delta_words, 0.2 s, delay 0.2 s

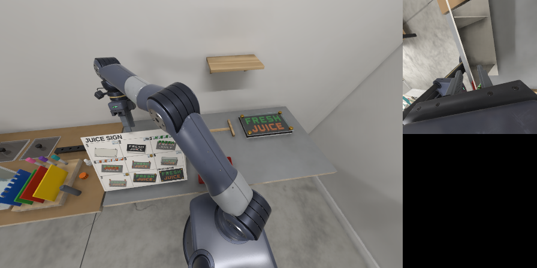R -304 435 378, 6 93 -37, -14 37 92, 36. Base. Head -8 52. Camera 749, 0 79 61, 100 0 0

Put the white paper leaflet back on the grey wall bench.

R down 32 near 14 tipnear 7 tipright 1 close 1 B500500500 E500500
